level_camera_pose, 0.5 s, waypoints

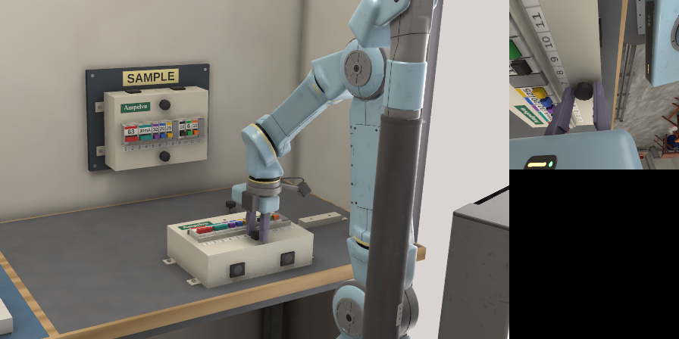R 34 535 1353, 0 100 0, 63 0 -77, 29. Base. Camera 621, 1 28 96, 100 -4 0
R509634588500600500563500423029 B500500500

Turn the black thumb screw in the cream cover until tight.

R509634590500600500586500449020
